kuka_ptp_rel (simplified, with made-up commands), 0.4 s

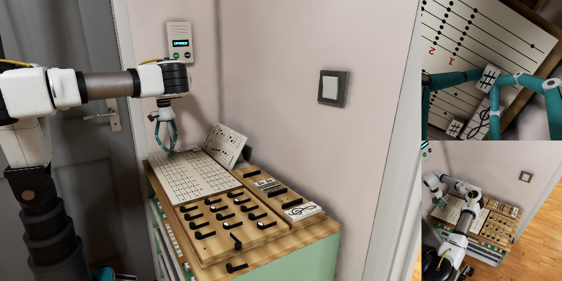R joints 94 -4 -99 74 -89 83 165, 470 198 835, 1 -4 -100, -5 100 -4, 13, tips 0 -20 199, 5 8 196, -4 8 196. Torso joints 298. Base. Camera 280 -841 1249, 33 88 -34, 93 -37 -5

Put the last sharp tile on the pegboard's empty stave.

PTP_REL {A1 -0.32, A2 -0.62, A3 -0.50, A4 -1.11, A5 0.15, A6 0.59, A7 0.50}
GRIP(0.2)
